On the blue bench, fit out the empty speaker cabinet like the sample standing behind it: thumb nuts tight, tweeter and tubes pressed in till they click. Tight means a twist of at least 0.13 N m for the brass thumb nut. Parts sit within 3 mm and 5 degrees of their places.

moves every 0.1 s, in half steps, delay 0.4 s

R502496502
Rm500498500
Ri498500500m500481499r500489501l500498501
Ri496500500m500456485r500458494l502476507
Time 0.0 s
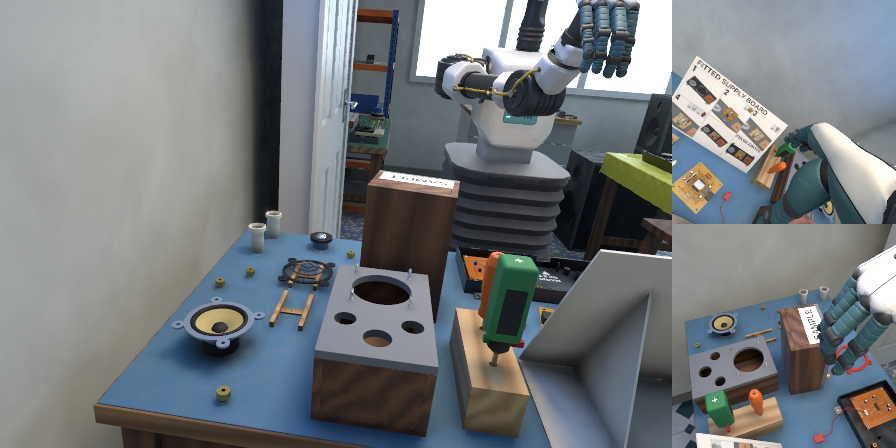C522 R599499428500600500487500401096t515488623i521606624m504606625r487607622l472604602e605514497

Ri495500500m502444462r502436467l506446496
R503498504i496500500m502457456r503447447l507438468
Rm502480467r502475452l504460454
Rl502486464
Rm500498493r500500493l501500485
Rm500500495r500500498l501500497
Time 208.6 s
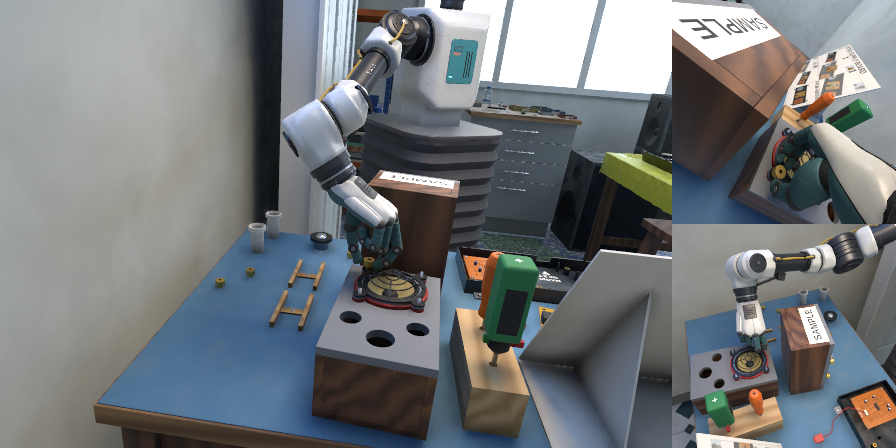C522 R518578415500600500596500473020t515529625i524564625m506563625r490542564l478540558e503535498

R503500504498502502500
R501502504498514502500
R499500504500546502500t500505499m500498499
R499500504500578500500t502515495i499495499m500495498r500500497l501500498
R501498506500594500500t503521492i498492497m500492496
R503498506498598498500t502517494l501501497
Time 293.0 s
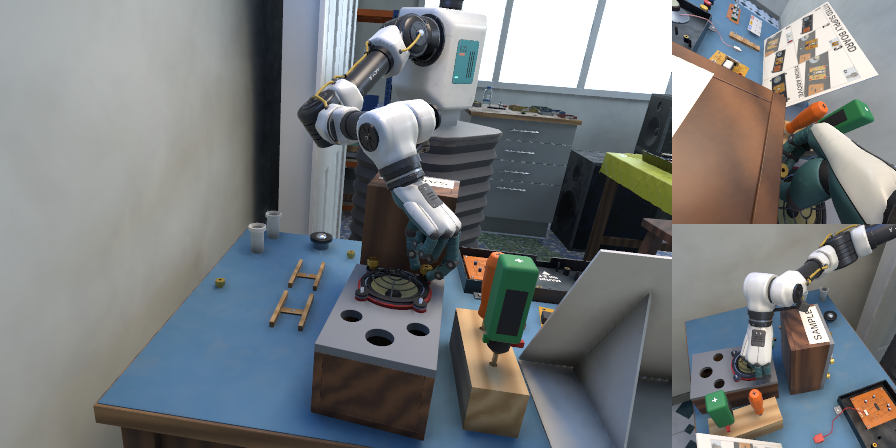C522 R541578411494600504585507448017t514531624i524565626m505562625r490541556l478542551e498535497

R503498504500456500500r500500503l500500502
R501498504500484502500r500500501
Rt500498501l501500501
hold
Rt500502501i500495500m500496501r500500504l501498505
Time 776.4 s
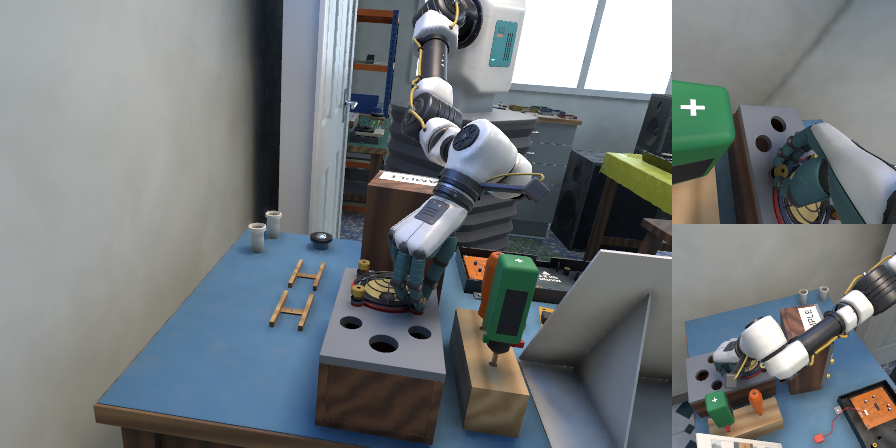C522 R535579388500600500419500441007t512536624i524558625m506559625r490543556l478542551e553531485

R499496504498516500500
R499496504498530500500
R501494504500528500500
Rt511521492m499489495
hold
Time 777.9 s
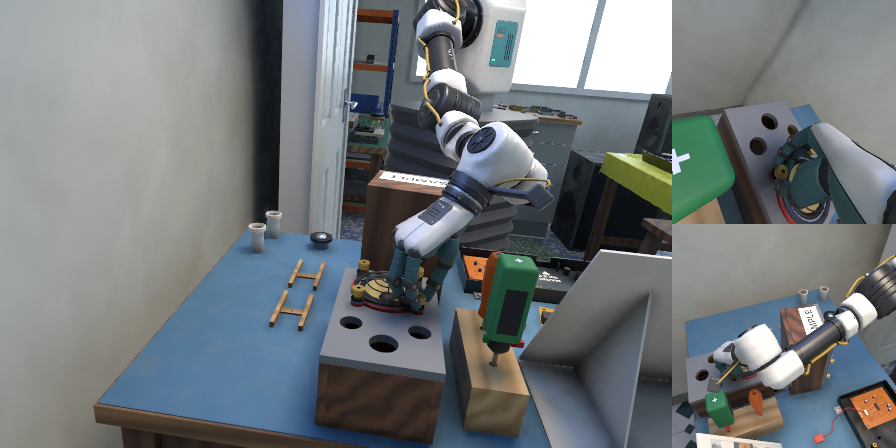C522 R535579388500600501410500457014t511533624i524560625m506563625r490543556l478542551e558525480

R499496506500404500500t502499500r500498504l501497505
R499496504500402500500r500498506l501498505
R501494504500430498500i500501501r500499505l500500503
R502494502500468498500l500500502
Rt501500500r500500503l500500502
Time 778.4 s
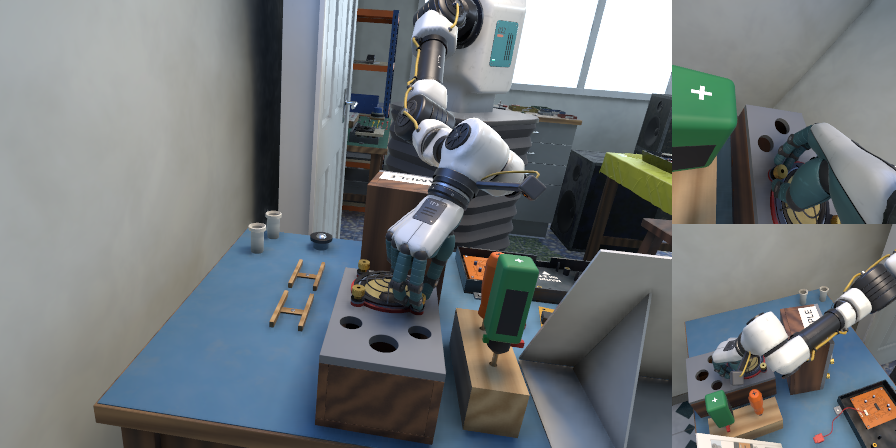C522 R534579388500600500433500426018t513530624i524562625m506564625r490542559l478541555e548533487

hold
hold
hold
R499496504t500504501i500494500m500495500
R499494504
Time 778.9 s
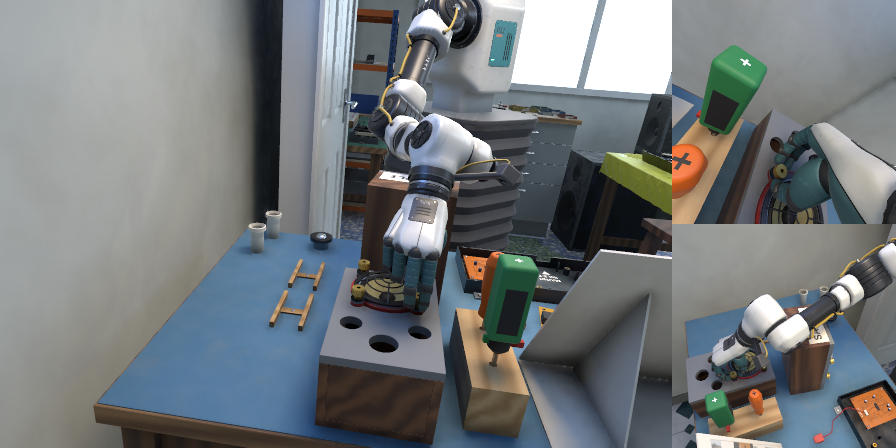C522 R534578389500600500467500406019t515530624i524564626m506564625r490540566l478539559e535534493

Rt500504500m500495500
R500496502500502500500i500497499m500499499
R501496504t501509497i499494498m500497498r500500498l501500499
R501496504498506500500t501516495i498491497m500494497r500500497l501500497
R501494504498528500500t502519493i498490496m499492496
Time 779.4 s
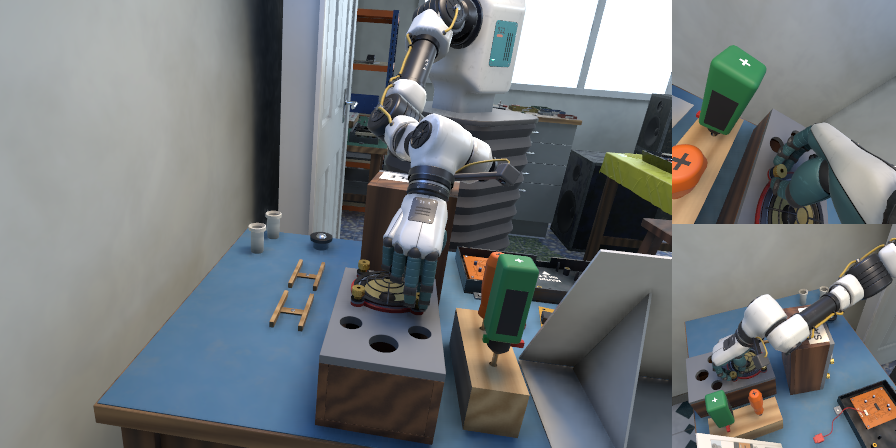C522 R534578389500600500467500406013t515532625i524561626m506560626r490540566l478539560e535534493

R500494502500552500500r500500497
R502494502500568500500t503515495i498490497m499494498r500500497l501500498
R502494502500568502500t504516495i498490497l501500498
R502494502500546502500t505518493i498489496m500494498r500500497l500500498
Rt505516495i498491497r500500497l500500498
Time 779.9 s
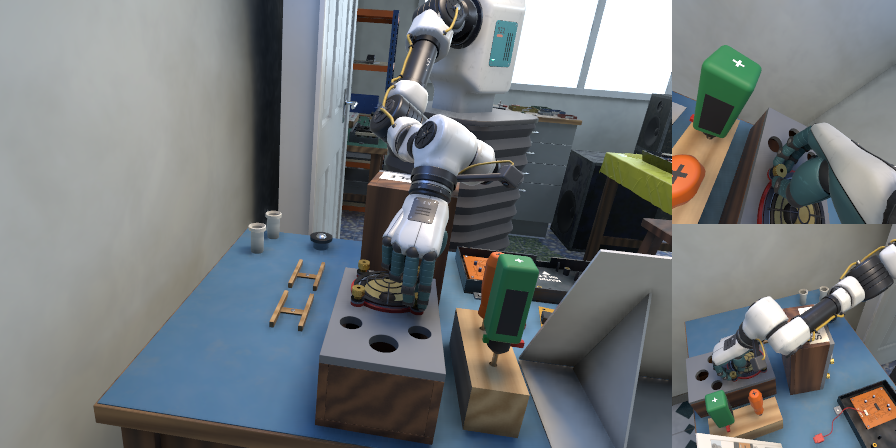C522 R534578389500600500456500410009t514535624i524559626m506559624r490540563l479539557e536534493

Rt506515495l500500498
Rr500501497l500501498
Rl500501498
R498494502500516500500t506517494
R498494502500544500500i497491496r499501499l500501499
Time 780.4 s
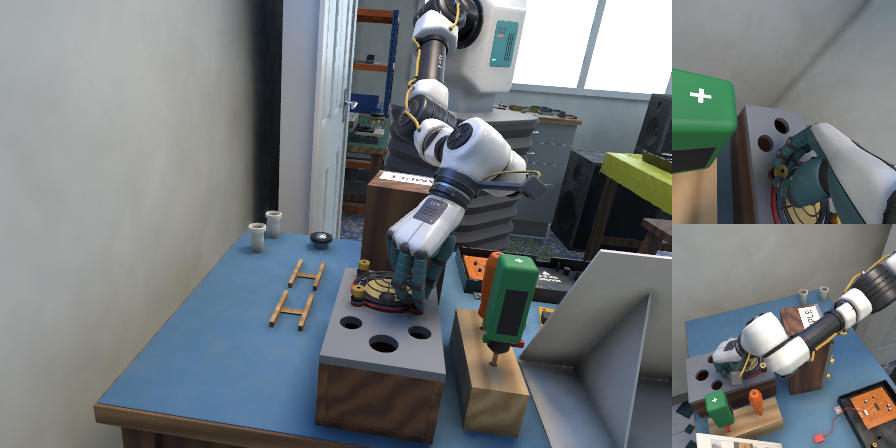C522 R535578388500600500427500432007t512535624i525557625m505558625r490540559l479539554e549532487

R500494502500558500500t507517494l500501499
R500494502498544500500t507516494i498492497r499501499
Rt509517494r500502499l500501499
Rt510519493i498492497m500490496
hold
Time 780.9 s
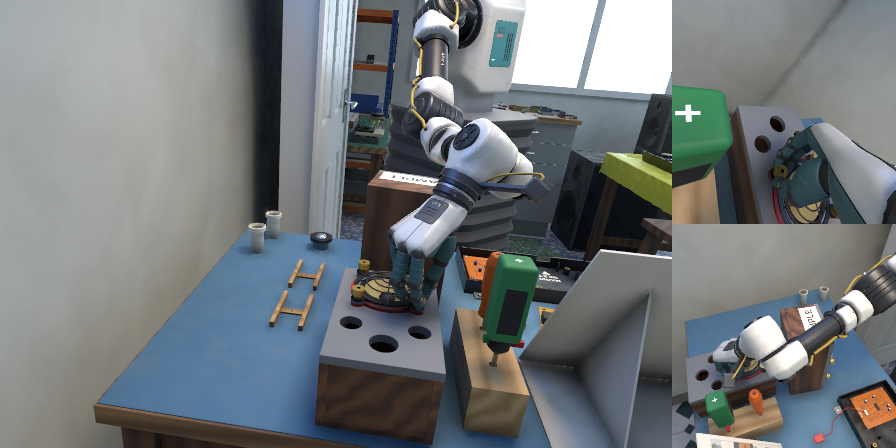C522 R535578388500600500417501445007t512535624i524557625m505558625r490541557l478541552e552531485

Rt509517494i498493497m500491496
Rt504508498i499497499m500496499
Rt500499500i500501500m500501500
Rt500497500i500503500m500503500
R499496506500498500500t501496500i500505500m500505500
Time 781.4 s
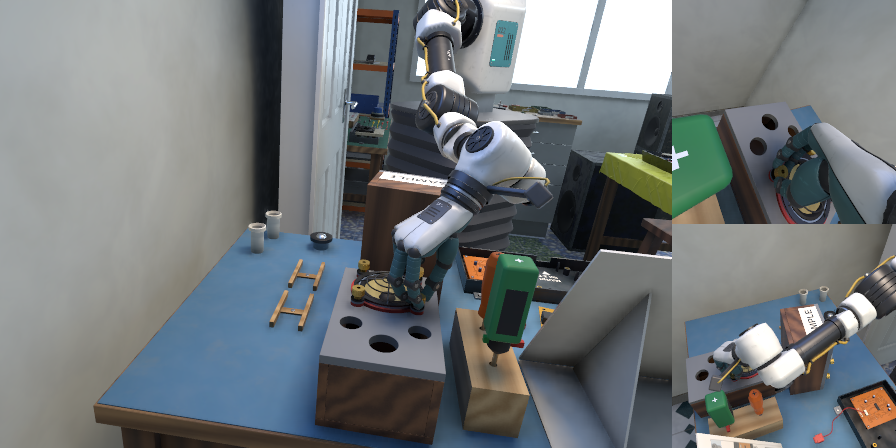C522 R535578388500600500410500456007t511535624i524556625m506559625r490543556l478542551e557526481

hold
R501496506500496500500i500502500m500501500
R501494504500476500500i500502500r500499501l500499501
R501496504500446500500t502499500i500502500m500499500r500500503l500500503
R499496504500422500500i500502500m500501500r500499505l500499504
R499496506500404500500t503499500i500502500r500497505l501498506
R499494504500400500500r500498506
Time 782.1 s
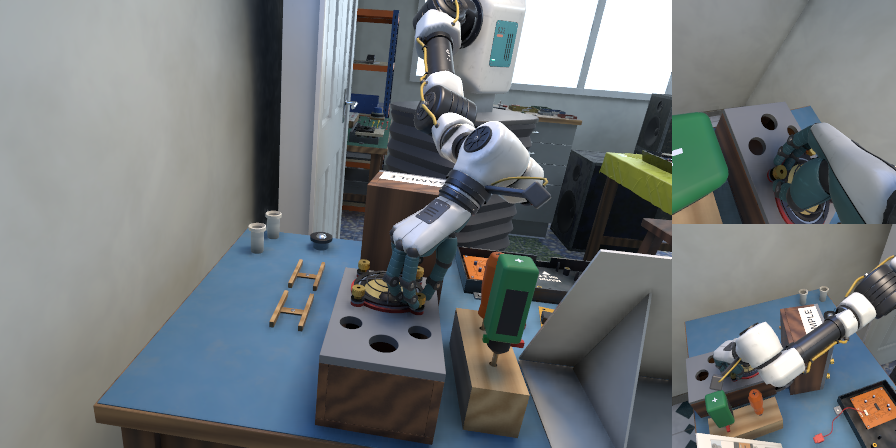C522 R534578388500600500411500455017t512531624i524561625m506564625r490543556l478542551e557527482

R501496504500426500500l500500503
R502494502r500501503l500500502
R505496503500492498500r500500502l501499502
hold
hold
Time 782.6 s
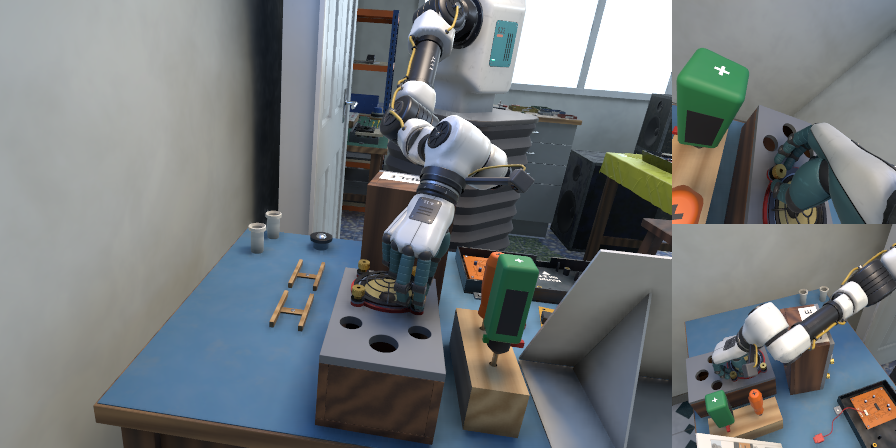C522 R534578389500600501453500412019t514530624i524563625m506564625r490540562l478540557e539534491

hold
R500478502500498500500t500499500i499501500m500501500
R501462504500494500500
R503454506498482500500
R506466511500470500500
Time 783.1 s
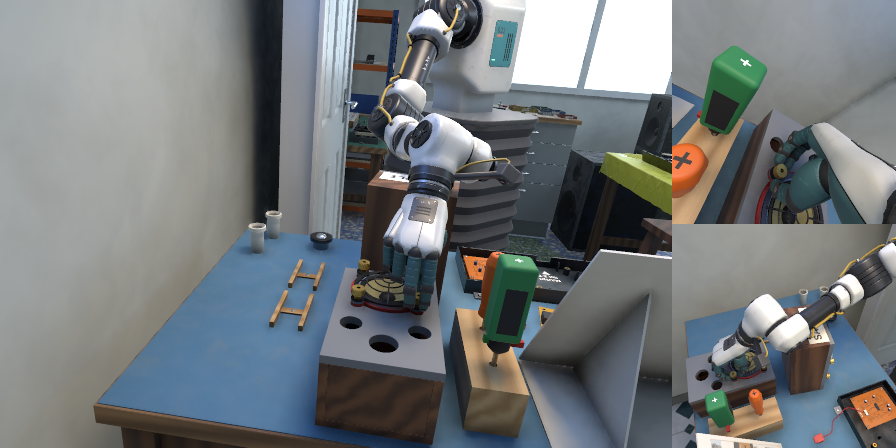C522 R534578389500600500467500406019t515530624i524564625m506564625r490540566l479539559e535534493

R508476511500460500500
R508482511500458498500
R506486511500458498500
R507488513500458498500
R507488515500458498500
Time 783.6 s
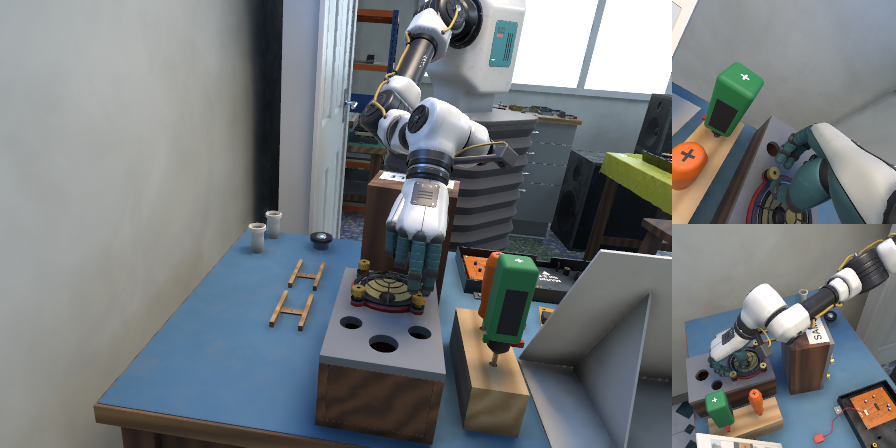C522 R535572389500600500477500403021t515529624i523565625m506565625r490540566l479539559e530532494

R505490515498458498500
R501490516498460498500
R500492518498460498500
R500490520498460498500
R498492521496458499500
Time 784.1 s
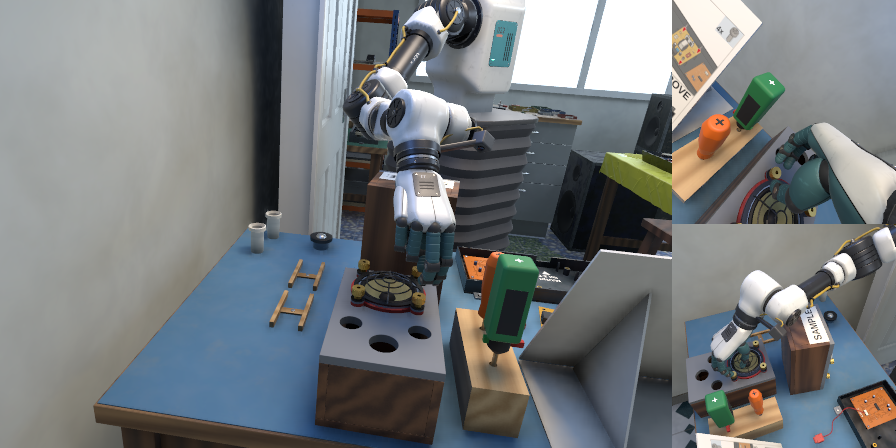C522 R536570392501600500512500401021t515529624i523565625m506565625r490540566l479539559e521527495

R498492523496458499500
R496494523498458498500
R498494523500460498500
R498496523500458498500
R501498524498458498500
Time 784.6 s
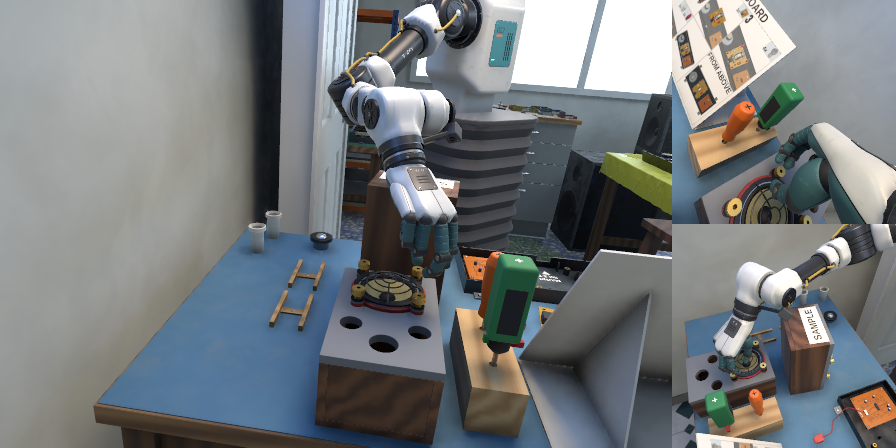C522 R536568395502600498544498410021t515529624i523565625m506565625r490540566l479539559e512521497

R501498524500458500500
R503498524500458502500
R507500525500458502500
R507504525500458502500
R505504527503458504500
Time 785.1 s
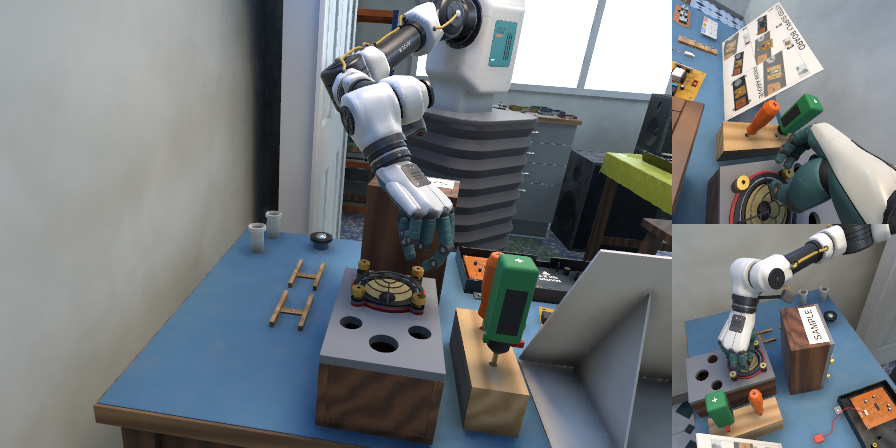C522 R535568400504600497572495431021t515529624i523565625m506565625r490540566l479539559e509515496

R505506527503458504500
R505510526501460506500
R505516524501466504500
R506520519501474504500
R502512512500486502500
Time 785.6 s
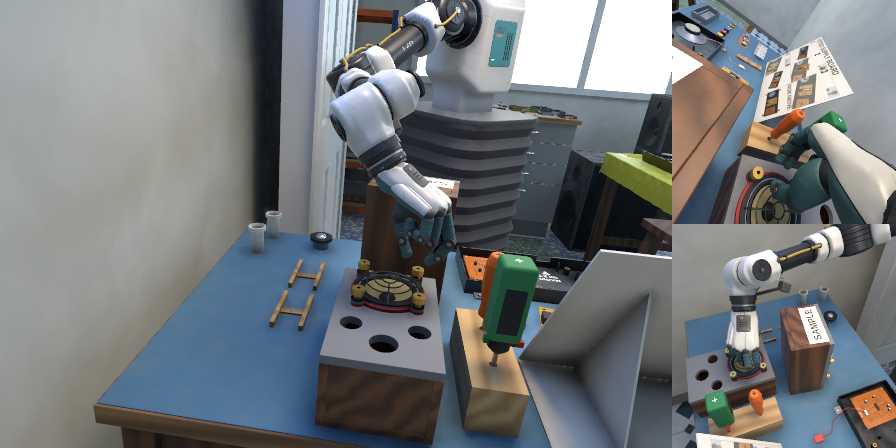C522 R536569405503600499591497459021t515529624i523565625m506565625r490540566l479539559e513516493

R503504507
R501496504
R501496504500500500500
hold
hold
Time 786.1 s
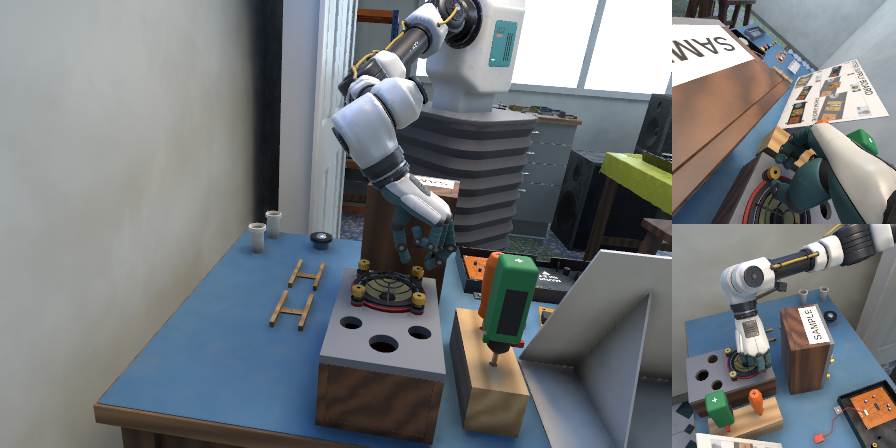C522 R537574409500600500599500483021t515529624i523565625m506565625r490540566l479539559e519518489

hold
R505506503t500502500m500499500
R507514503t501510498i500496499m500495498r500500498l500501498
R507520503t500504499i500499500m500498499r499500500l500501500
R503518504t501511497i499494499m500494498r500500498l500501498
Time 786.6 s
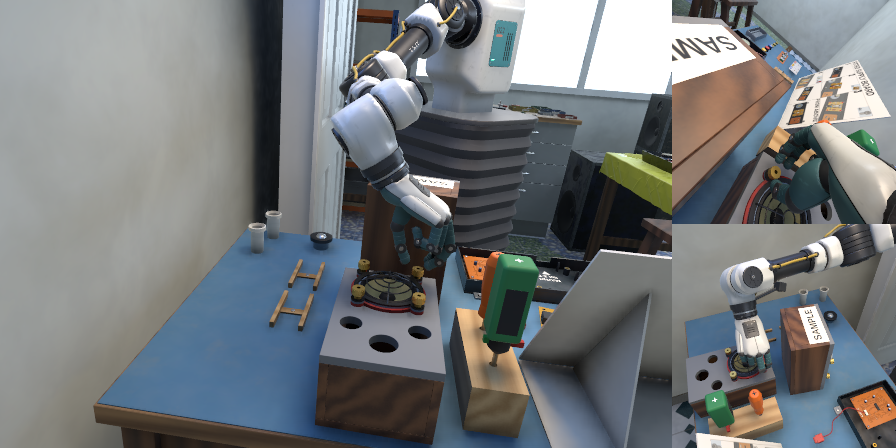C522 R537574409500600500599500484021t515529624i523565625m506565625r490540566l479539559e519518489

Rt499494502i500502501m500502502r500500501l500500501
hold
R503500504t499493502i501503501m501504502
Rt500497500r500500501
Rt500499500m500501500
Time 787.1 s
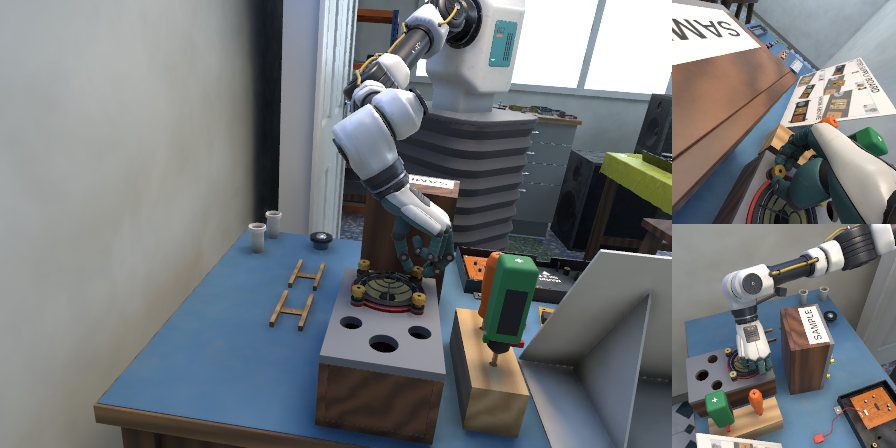C522 R537578409500600500599500484012t516534623i523561624m506561624r490540565l479540558e521519489

Rt500506500i500495500m500494499
Rt500505500
R501500504500502500500t500505500i500494500
Rt500501500i500499500m500499500
Rt501509497i499495498m500496498r500500499l501500499
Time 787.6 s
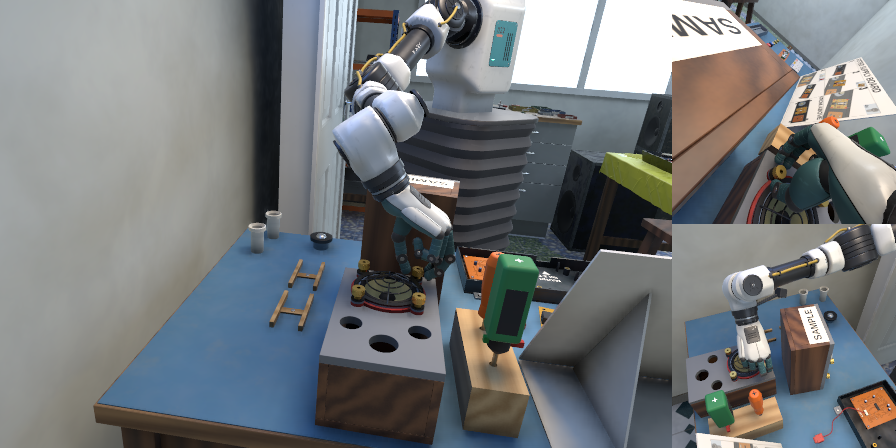C522 R537578409500600500599500484020t515529624i524564626m506565626r490540566l478539559e522519489

R501498506500502500500t500503500i500498499m500498500r500501500l501500500
R501496504500518500500t500508498i499494499m500496499r500500499
R501496504500544502500t501515495i498491497m499494497r500500497l500500498
R499496504500564502500t502522491i497488496m499491495
R501496506498562500500t502519492i498489496m499492496r500500497
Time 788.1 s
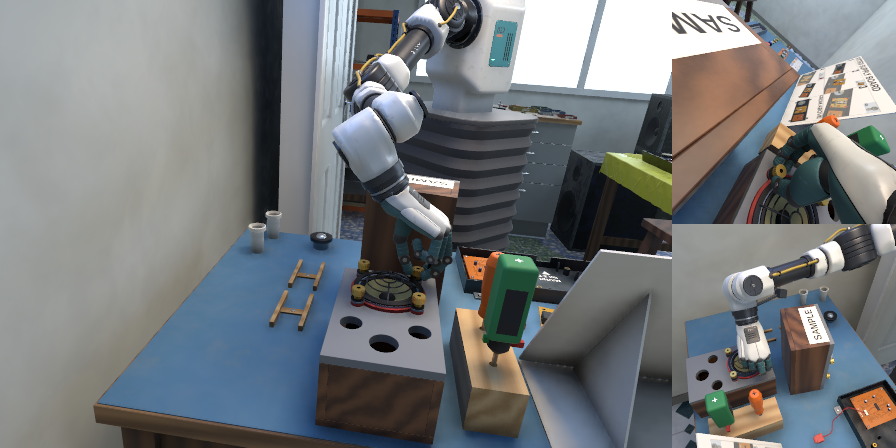C522 R537578409500600500599500483009t516535624i524559625m506559625r490540566l479539559e521519489

R503496504498540498500r500500497l501500498
Rt504519493i498488496m500491496l501501498
Rt505520493m500490496r500500497l501501498
Rr500500497l500500498
hold
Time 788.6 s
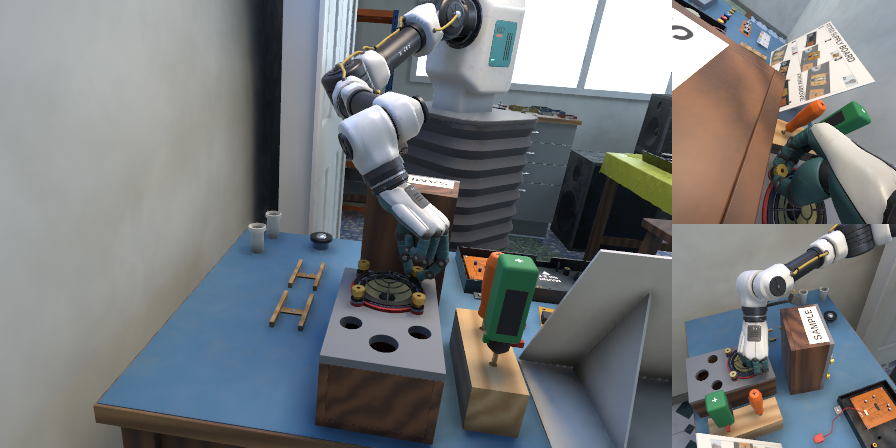C522 R537578410499600500585501448007t513536623i524558625m506558625r490540563l479539557e509518498

Rt506518494i498491497m500493497r500501497l500500498
Rt506515495i498492497m500494497l500501498
R502496502t505513495i498493497
Rt505512496m500495498r499501499l500501499
Rt504511496i498494497r499501499l500501499
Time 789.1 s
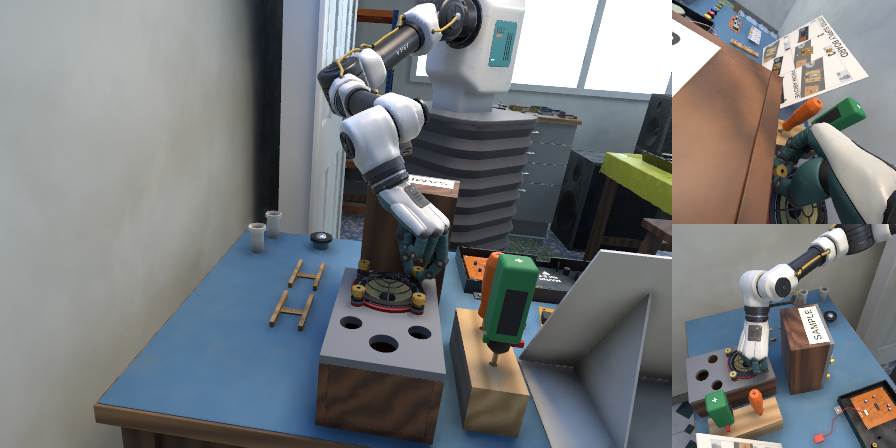C522 R537578410500600500584500445007t513535624i524557625m506558625r490540559l479540554e507517500

Rt505515495i498492497m500494497
Rt505519493i497490496m499492496r500502499
R503496504500502500500t505522491i497488495m499491495
R503496504500514500500t505523491m499491496
R503496504500530500500t505525490i497487495m500490496
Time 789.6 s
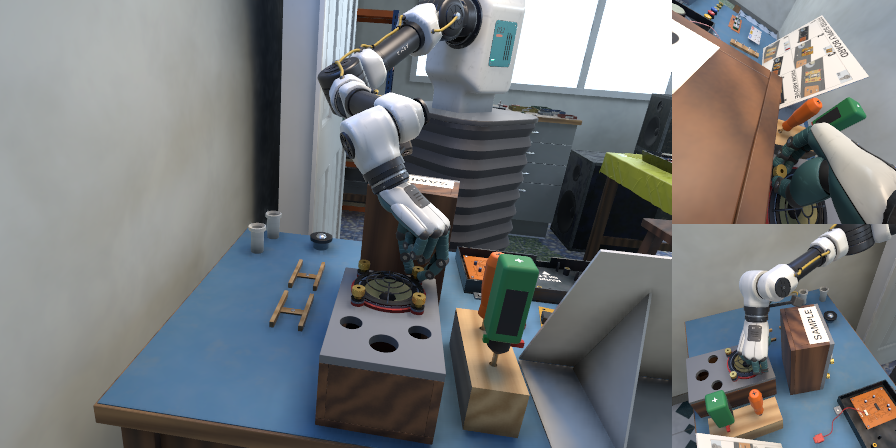C522 R537578410500600500584500445008t515535624i524558625m506558625r490542557l478541552e507517499

R503494504500528500500t506526489i497486495m500490495
R503496504500516500500t506525489
R502496502t506523490i498486495m500490495
Rt505521492i498487495m500491496
Rt504519493i498488496m500492497
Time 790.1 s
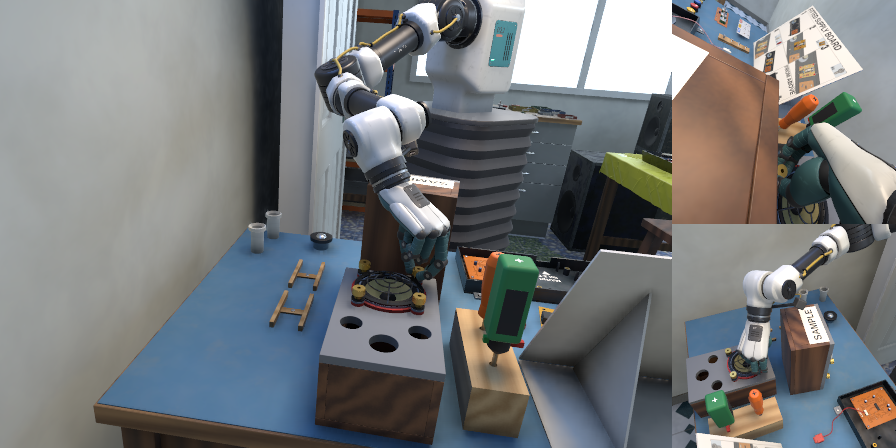C522 R537578410500600500576500436007t515535624i523558625m506558625r490543556l478542551e505517501

R501496504500506500500t504517494i497489496m500494497
R501496504500522500500t504515494i497490496
R501496504500532500500t504513495i498491496m500495497
R503496504498524500500t504513496i498491497
Rt504517494i498490496m499493497
Rt505523491i497487495m499490496
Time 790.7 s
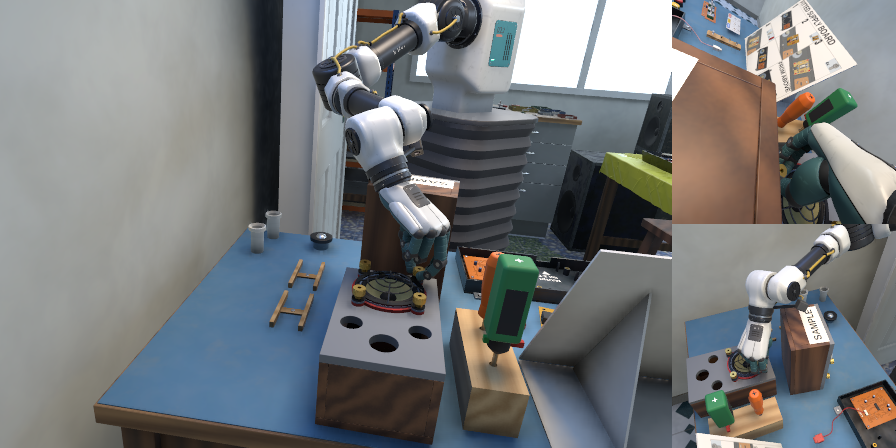C522 R538578410500600500573500432008t515535624i524558626m506558625r490543556l478542551e504516502

hold
Rt505520492i498489495m500492496
Rt502508497i499495498m500497498
R500496502t500499500i500501500m500501500
Rt500497500i499503500m500503500
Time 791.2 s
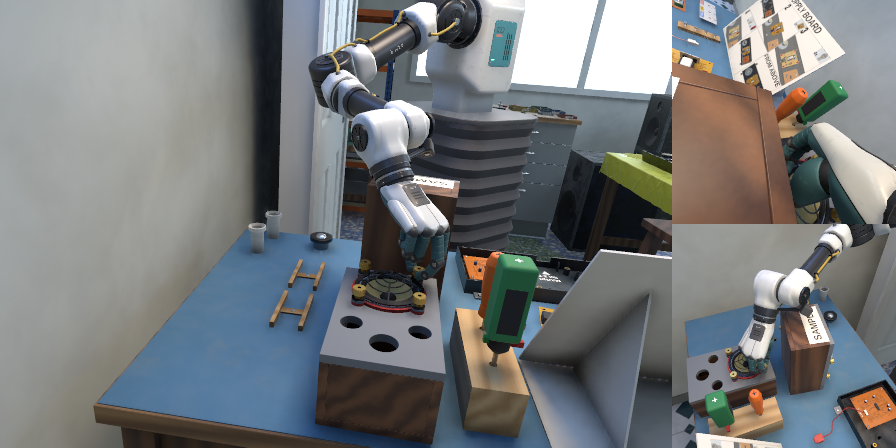C522 R538578410501600500563499422008t515535624i524558625m506558624r490543556l478542551e501515504

Rt500496500i500504500m500504500
hold
Ri500502500
Ri500502500m500501500r500499502l500499501
Rm500501500r500497503l500500503
Rt500499500r500499505l500499503
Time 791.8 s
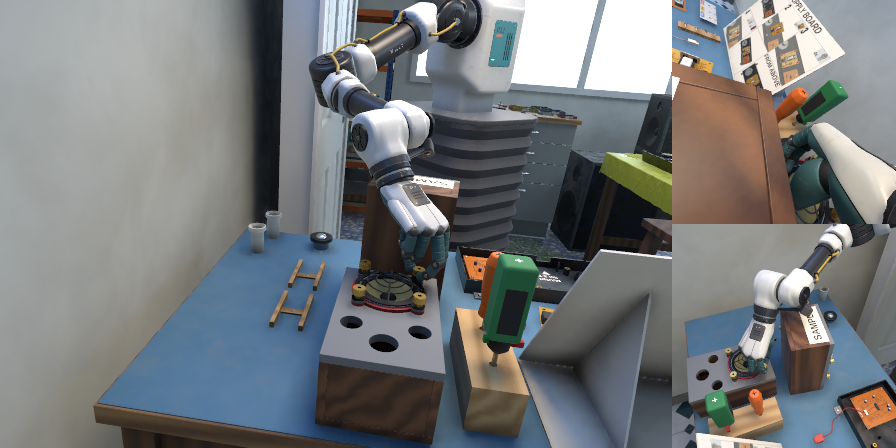C522 R538578410500600500563499422015t515532624i524562625m506561625r490543556l478542551e501515504

Rt500499501m500501501r500499503l501497504
Rr500501505l501498505
Rr500499505l500500503
Rr500499505l500501503
R500496502500492502500l500500502
R500496502500468502500
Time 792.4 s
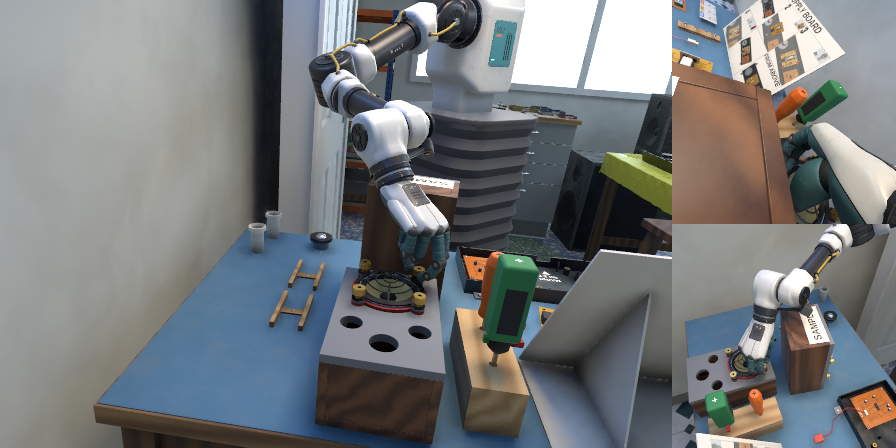C522 R537578410500600500563499422018t514530624i524564625m506563625r490541560l478540555e501515504

R500496500500444500500
R502496500500432500500
R502496500500428500500
R502496502500428500500i499500500
R502496502500428500500
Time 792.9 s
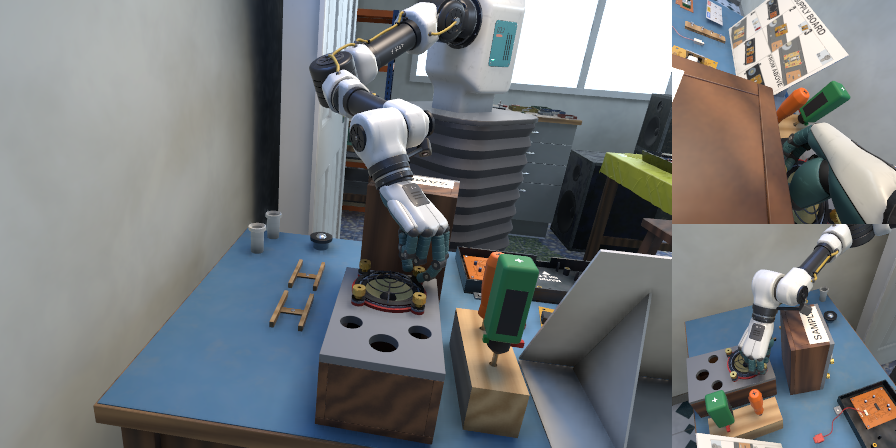C522 R537578410499600500568500427019t514530625i524564625m506564626r490540566l478539559e502515503

R505496503500448500500
Rt498500500
R501498504500494502500
hold
hold
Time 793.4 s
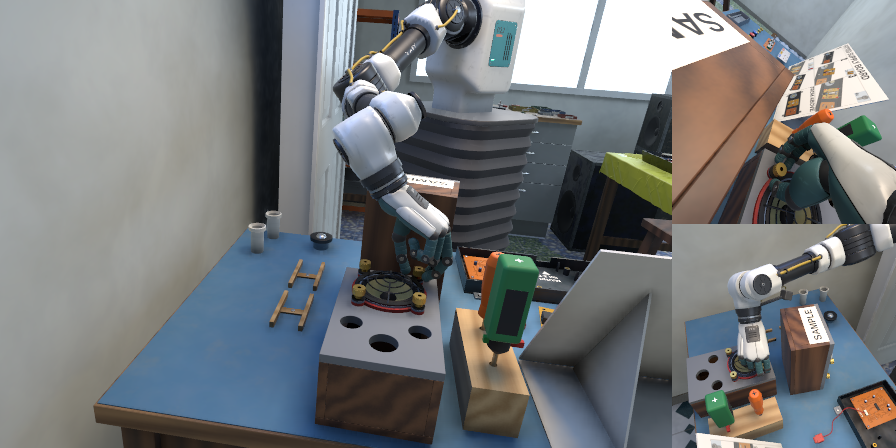C522 R537578409500600500597500475019t517530625i524565625m506564626r490540566l478539559e518520491

R497496505t498505500i500496500m501495500
R497496505
Ri500495500m500494500
R499498504500502500500t499501500i500499500m500498500
Rt500509497i499495499m500495498r500500499l501500499
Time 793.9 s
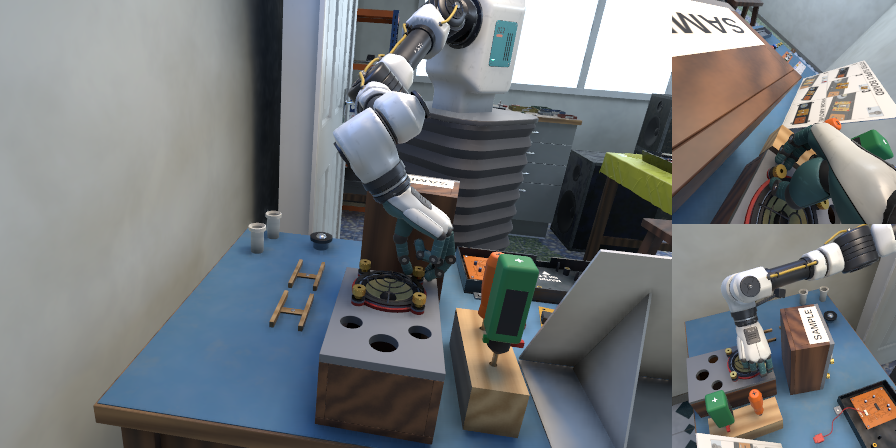C522 R538578409500600500599500487018t517531624i523564625m506564626r490540566l478539559e523519487

R499500504500506500500t500501500i500496500m500498500r500501500l501500500
R499500504500528502500t500507498i499495499m500495498r500500499l501500499
R499498504498552502500t501513495i499492497m499492496r500500497l500500498
R499496506498568502500t501516494i498491497m500492496
R501496506498568500500t502511497i498493498m500494498r500500497l501500497
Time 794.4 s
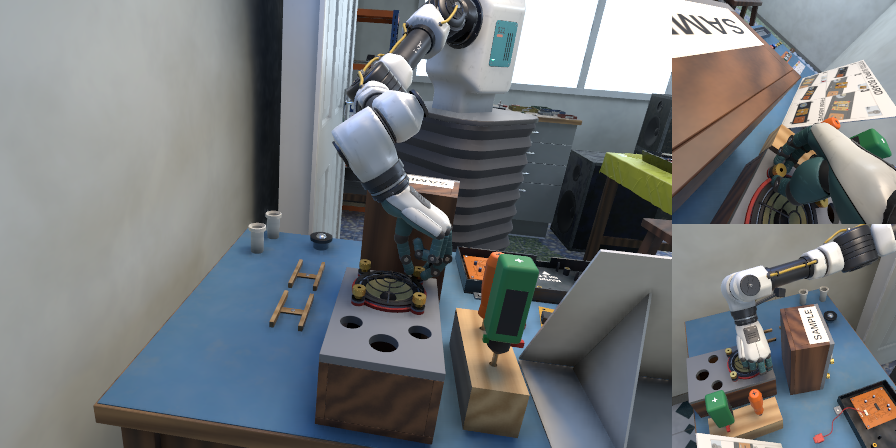C522 R537578409500600500599500486009t515536624i524561626m506559626r490540566l478539559e523519488

R503496504500548498500t503509498m500494498r500500497
R503496504t503509497i498493497l501501498
Rt504507498i498494498m500495498r500500497l500500498
Rt504505498i499495498m500496498r500500497l500500498
Rt504504499i499496499r500501498l500501498
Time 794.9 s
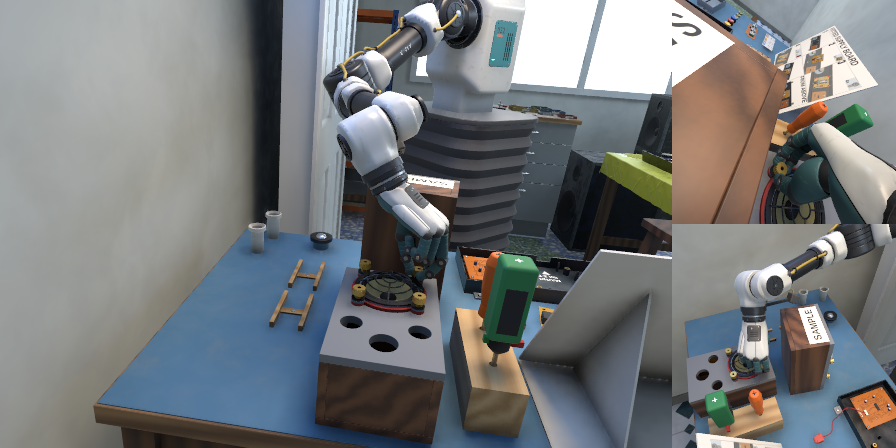C522 R537578410499600500587501450005t513539623i525560626m506558625r490540563l479539557e508518498

R501496504500514500500t504503499i499497499m500497499l500501499
R501496504500538500500t504506499i499496499r499501501l500501501
R501496506500556500500t504508497i498495498m500496498r499501500l500500501
R503496506500544500500t504509497i498494498m500495498r499501499l500501499
R503496506500524500500t504507498r500501498
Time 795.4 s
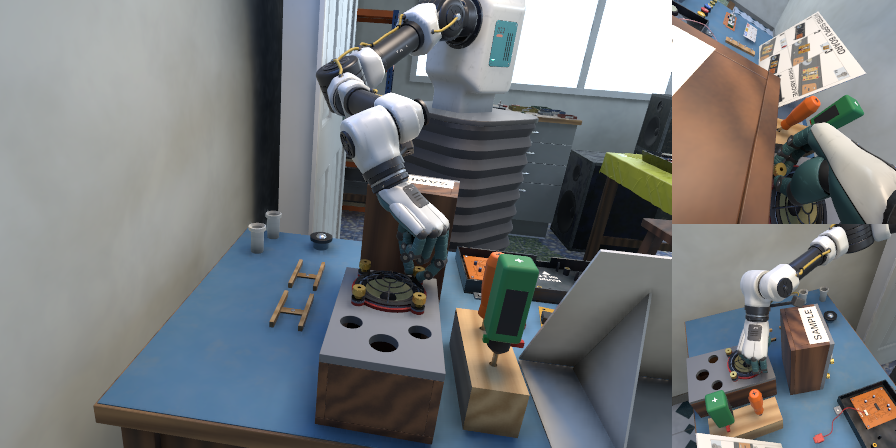C522 R537578410500600500582500442008t512537624i525561626m506558626r490540559l479540553e506517500

Rt506509498m500493497
Rt507513496i498491498m499491496r500501498l500500499
Rl500500499
Rt504507498i499495499m500495498
R503496504498498500500t500501500i500500499m501500500r500500501l500500501
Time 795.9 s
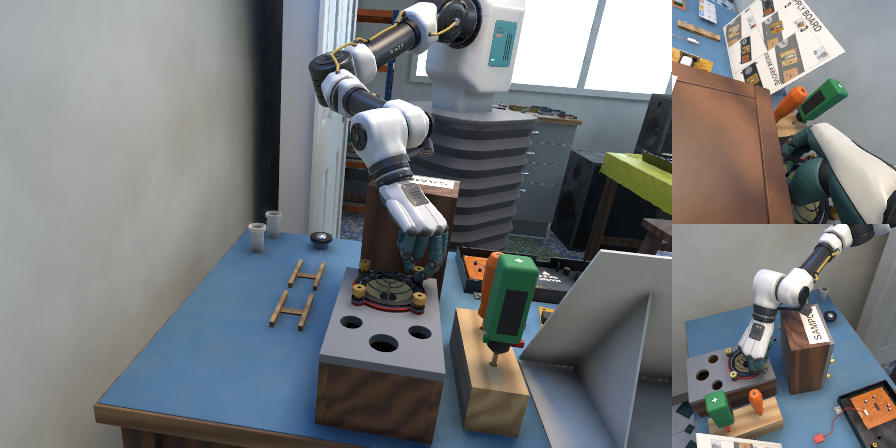C522 R537578410500600500562500421008t511537623i524561626m506559626r490542558l478541553e501514504

Rt500498500i500503499m501503500
Rt501496500i500505500m500505500
Rt501495500i500505500m500505500
R502496502500498500500
R500496502500486500500i500499500
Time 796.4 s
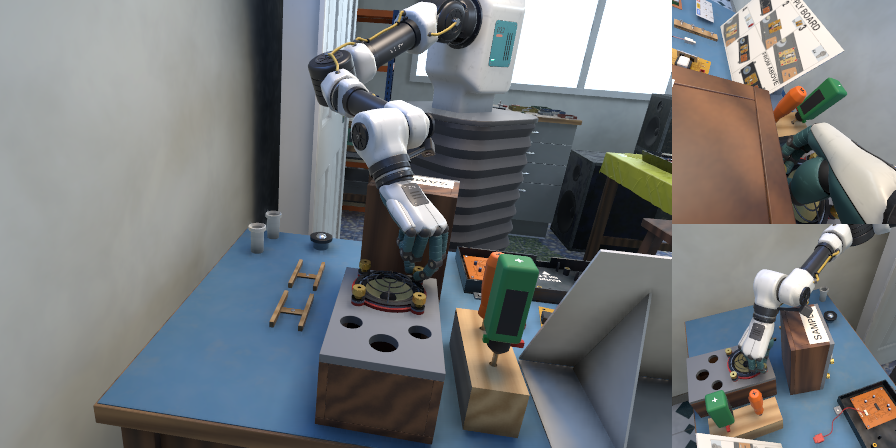C522 R537578410500600500561500421008t510537624i525561626m506559626r490542557l478541552e501514505

R498496500500464500500t502498500i499498500r500500502l500500502
R498498500500442502500t503498501l501497503
R502496500500432500500r500497504l501498504
R502496502500428500500t502499500m500500499r500498504
R502496502500428500500i500498500r500498503
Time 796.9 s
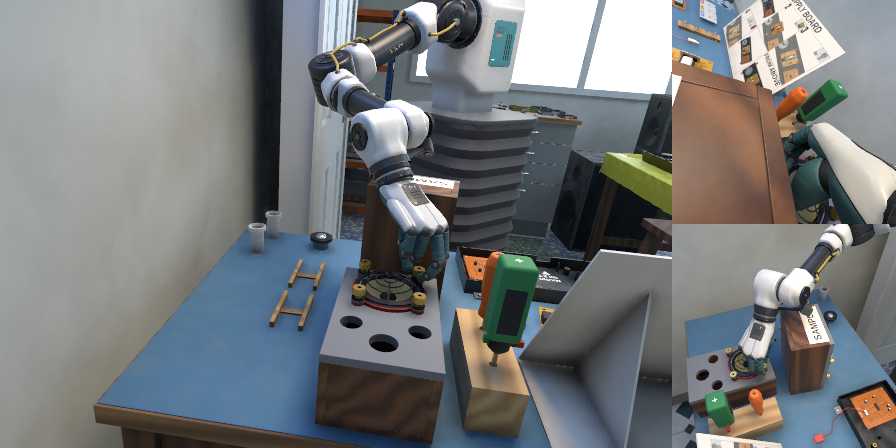C522 R537578410500600500564500423019t511532624i525567626m507564626r490542558l478541553e501514504

R502496502500428500500r500500502l500500502
R505496503500448500500r500500502
Rr500501502l501500502
Rt498499500l501500501
Rr500500501
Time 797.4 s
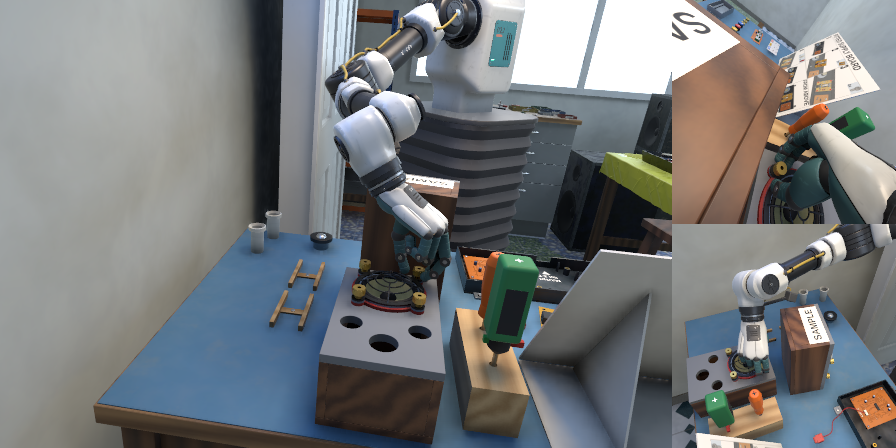C522 R537578410500600500594500465020t515530624i524565626m507564625r490540563l478539557e513519495

Rr500500501
Rt499502501i500494500m500495501
Rm500495501
Rt499503500m500495500
R499500504500502502500t499503500i499497499m500498499
